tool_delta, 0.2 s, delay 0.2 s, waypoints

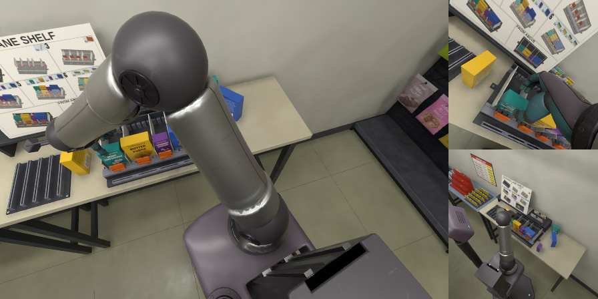R -386 574 361, -1 100 0, -32 0 95, 47, tips 15 16 125, 23 78 126, 6 78 126, -10 41 65, -22 40 58. Base. Camera 694, 0 86 51, 100 0 0

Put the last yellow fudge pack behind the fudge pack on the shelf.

R501500473500500500501t500499500i500500500m500500500r500500500l500499501 B500500500
